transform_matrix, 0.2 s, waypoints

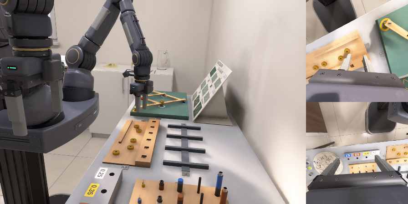R 268 -421 255, 0 0 -100, 0 100 0, 110. L 370 131 88, 0 0 -100, 47 88 1, 37. Base. Camera 543 -799 430, -12 94 -31, 99 14 4
right matrix: -1.000 0.000 -0.002 0.268 0.000 1.000 0.000 -0.421 0.002 0.000 -1.000 0.255; gripper: 0.110
left matrix: -0.882 0.472 0.003 0.370 0.472 0.882 0.005 0.131 0.000 0.005 -1.000 0.088; gripper: 0.037
base: 0.000 0.000 0.000

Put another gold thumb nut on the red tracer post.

right matrix: -1.000 0.000 -0.001 0.268 0.000 1.000 0.000 -0.421 0.001 0.000 -1.000 0.255
left matrix: -0.973 0.230 0.001 0.361 0.230 0.973 0.002 0.098 0.000 0.003 -1.000 0.076
